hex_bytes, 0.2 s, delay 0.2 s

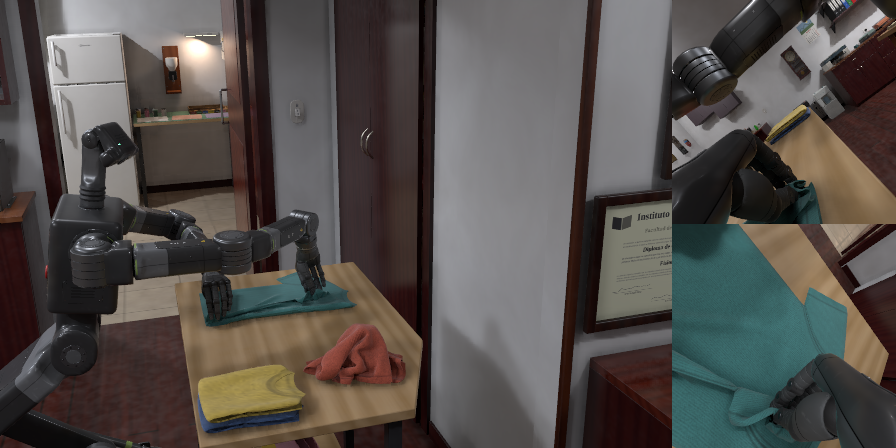R -93 806 1927, 28 89 -36, -24 43 87, 0, tips 13 43 124, 23 50 126, 2 49 126, -13 47 121, -27 49 110. L -360 805 1783, 15 82 -55, -21 57 79, 0, tips 16 -39 124, 22 -52 126, 5 -50 127, -13 -47 121, -27 -49 110. Base. Camera 834, -1 30 96, 100 3 0

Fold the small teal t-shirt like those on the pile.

7EF74E77F78A81E80EFFF8008008008008008008008008008008008008008008007FC7D07FC78E7F180AFFF800800800800800800800800800800800800800800800800800800
